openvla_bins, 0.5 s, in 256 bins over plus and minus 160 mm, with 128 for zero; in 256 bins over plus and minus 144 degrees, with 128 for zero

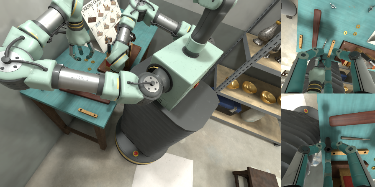R -143 -25 780, -19 53 83, -63 -71 31, 19, tips 0 -17 147, 15 9 147, -15 9 147. L -279 -181 652, -18 53 83, -47 -79 40, 27, tips 0 21 146, 18 -11 146, -19 -11 146. Base. Camera 1522, 18 -53 -83

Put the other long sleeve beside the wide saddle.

128 128 128 128 128 128 0 128 137 121 116 121 118 141 121 118 128 128 128 128 128 128 49 128 128 128 128 128 128 128 128 128 128 128 128
